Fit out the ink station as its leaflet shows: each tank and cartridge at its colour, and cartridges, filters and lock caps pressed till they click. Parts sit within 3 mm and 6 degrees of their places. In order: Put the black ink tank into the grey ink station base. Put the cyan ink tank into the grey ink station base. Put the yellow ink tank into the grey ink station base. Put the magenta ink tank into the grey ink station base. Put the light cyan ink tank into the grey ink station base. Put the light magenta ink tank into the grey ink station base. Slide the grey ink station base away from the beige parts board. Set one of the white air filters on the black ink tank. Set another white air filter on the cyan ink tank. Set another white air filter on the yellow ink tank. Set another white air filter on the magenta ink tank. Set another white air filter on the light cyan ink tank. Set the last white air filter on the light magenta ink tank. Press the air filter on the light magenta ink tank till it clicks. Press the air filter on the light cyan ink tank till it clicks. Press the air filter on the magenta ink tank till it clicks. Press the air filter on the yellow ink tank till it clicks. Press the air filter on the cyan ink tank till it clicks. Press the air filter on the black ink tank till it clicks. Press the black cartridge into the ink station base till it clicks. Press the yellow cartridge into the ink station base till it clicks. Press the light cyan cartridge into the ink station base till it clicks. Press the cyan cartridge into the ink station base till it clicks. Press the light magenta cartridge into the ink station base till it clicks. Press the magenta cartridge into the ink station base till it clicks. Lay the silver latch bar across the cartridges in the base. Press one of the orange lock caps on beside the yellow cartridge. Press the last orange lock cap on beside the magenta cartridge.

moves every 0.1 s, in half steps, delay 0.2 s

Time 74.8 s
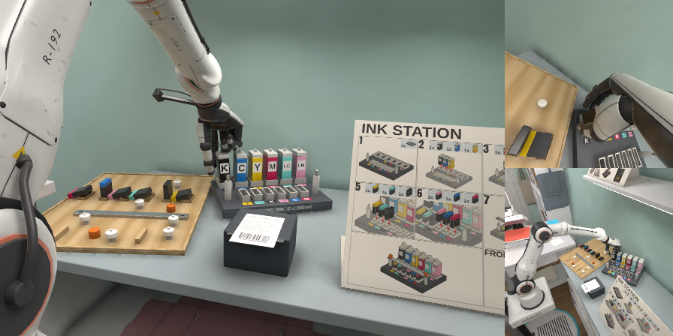C516 R472559476502600502523497597038t521537677i533595678m509598678r486556598l470556584e453457347

R496512497m500502499r500500504
R495506498r500500503
R496498500
R496486502r500500501
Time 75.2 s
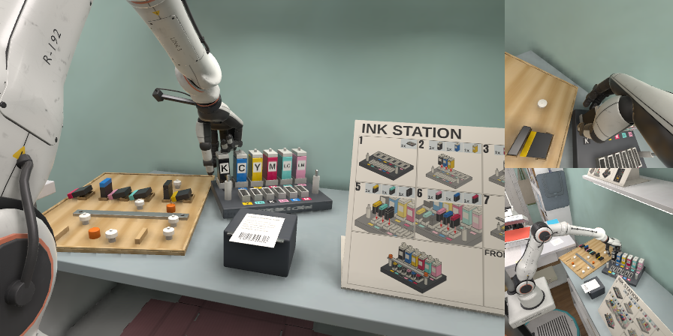C516 R472559476502600502523498597043t521534677i533599678m509599678r486555599l470556584e453457346

R496472502
R498454501r500500498
R502442499r500500497
R504438498
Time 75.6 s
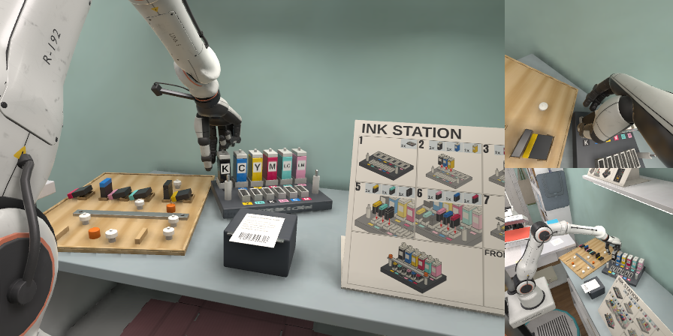C516 R471555476501600501523499597044t521534677i533599678m509599677r486555600l470556584e452457346

R504436498r500500497
R504434498r500501498
R507440496r500501498
R528458493500506500500
